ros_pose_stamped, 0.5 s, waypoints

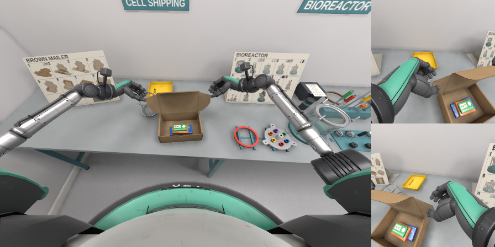R 554 -133 203, -8 72 -69, 100 8 -4, 28, tips 15 26 124, 21 68 125, 4 68 126, -13 69 122, -28 71 109. L 529 203 203, 2 -72 -70, -100 -7 4, 28, tips 15 -25 125, 21 -68 125, 4 -68 125, -12 -68 121, -28 -71 109. Base. Head 0 54. Camera 85 0 625, 56 0 -83, 0 -100 0
right_pose: {position: {x: 0.5541, y: -0.1333, z: 0.2028}, orientation: {x: -0.630, y: -0.668, z: -0.255, w: 0.303}}
right_gripper: {position: 0.0277}
right_thumb: {thumb_x: 0.0153, thumb_y: 0.0256, thumb_z: 0.1242}
right_index: {index_x: 0.0210, index_y: 0.0682, index_z: 0.1255}
right_middle: {middle_x: 0.0043, middle_y: 0.0685, middle_z: 0.1256}
right_ring: {ring_x: -0.0125, ring_y: 0.0685, ring_z: 0.1220}
right_little: {little_x: -0.0277, little_y: 0.0712, little_z: 0.1095}
left_pose: {position: {x: 0.5295, y: 0.2027, z: 0.2028}, orientation: {x: 0.679, y: -0.622, z: 0.270, w: 0.280}}
left_gripper: {position: 0.0278}
left_thumb: {thumb_x: 0.0151, thumb_y: -0.0254, thumb_z: 0.1246}
left_index: {index_x: 0.0210, index_y: -0.0683, index_z: 0.1250}
left_middle: {middle_x: 0.0037, middle_y: -0.0680, middle_z: 0.1250}
left_ring: {ring_x: -0.0121, ring_y: -0.0685, ring_z: 0.1215}
left_little: {little_x: -0.0279, little_y: -0.0706, little_z: 0.1095}
base: {forward: 0.0000, left: 0.0000, turn_left: 0.000}
head: {pan: 0.000, tilt: 0.948}

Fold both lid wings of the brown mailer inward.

right_pose: {position: {x: 0.5525, y: -0.1092, z: 0.1798}, orientation: {x: -0.631, y: -0.667, z: -0.253, w: 0.305}}
right_gripper: {position: 0.0279}
right_thumb: {thumb_x: 0.0154, thumb_y: 0.0254, thumb_z: 0.1242}
right_index: {index_x: 0.0209, index_y: 0.0681, index_z: 0.1257}
right_middle: {middle_x: 0.0043, middle_y: 0.0678, middle_z: 0.1248}
right_ring: {ring_x: -0.0126, ring_y: 0.0685, ring_z: 0.1221}
right_little: {little_x: -0.0276, little_y: 0.0711, little_z: 0.1094}
left_pose: {position: {x: 0.5315, y: 0.1789, z: 0.1795}, orientation: {x: 0.683, y: -0.618, z: 0.268, w: 0.281}}
left_gripper: {position: 0.0280}
left_thumb: {thumb_x: 0.0152, thumb_y: -0.0252, thumb_z: 0.1238}
left_index: {index_x: 0.0210, index_y: -0.0683, index_z: 0.1256}
left_middle: {middle_x: 0.0038, middle_y: -0.0675, middle_z: 0.1245}
left_ring: {ring_x: -0.0121, ring_y: -0.0684, ring_z: 0.1215}
left_little: {little_x: -0.0278, little_y: -0.0705, little_z: 0.1095}
base: {forward: 0.0000, left: -0.0001, turn_left: 0.000}
